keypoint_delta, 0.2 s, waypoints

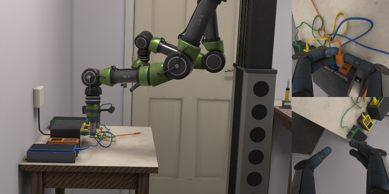R -74 329 2143, -50 85 -15, -61 -47 -63, 40, tips 0 -29 145, 12 28 147, -12 28 147. L -195 465 1802, 1 85 52, 2 52 -85, 11, tips 0 15 129, 12 -12 130, -12 -15 131. Base. Camera 1347, 1 17 98, 100 -3 0

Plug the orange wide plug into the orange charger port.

R474473530516500549529529515t500500500i500500500m500500500 L490521499495497502498510484t500498499i500501500m500503499
